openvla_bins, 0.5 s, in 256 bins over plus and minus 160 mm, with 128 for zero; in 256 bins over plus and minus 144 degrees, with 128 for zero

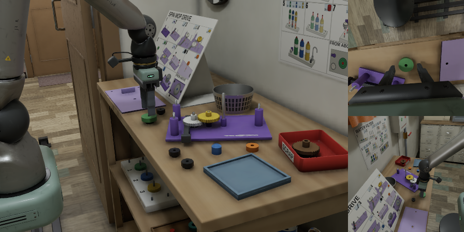R -74 -25 1107, 5 93 35, -32 -32 89, 60. Base. Camera 1214, -5 -93 -35

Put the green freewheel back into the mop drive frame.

129 139 132 128 128 128 139 128 128 128
